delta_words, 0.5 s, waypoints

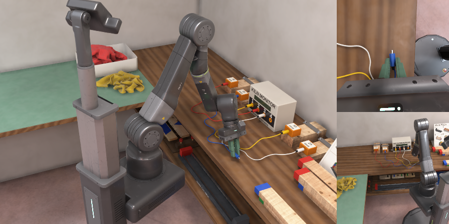R 283 1081 1419, 17 94 -30, -87 0 -49, 13. Base. Camera 1944, 0 52 85, 100 0 0

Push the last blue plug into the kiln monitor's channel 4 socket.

R right 54 up 20 away 92 ccw 34 close 13 B500500500
